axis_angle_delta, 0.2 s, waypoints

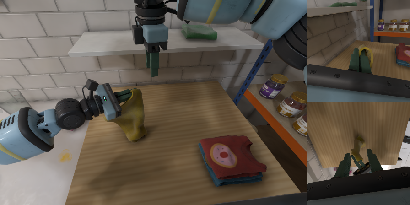R 505 -39 1187, 0 0 -100, -99 -17 0, 40. L 527 24 1077, 46 -88 -8, -85 -41 -34, 3. Base. Head -6 45. Camera 152 -8 1393, 71 -7 -70, -10 -99 0

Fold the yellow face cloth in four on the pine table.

right position: 0.0 -0.6 1.8; rotation: 0.33 -0.67 -0.67 0.1
left position: 0.0 0.0 0.0; gripper: 0.0
base: 0.0 0.0 0.0
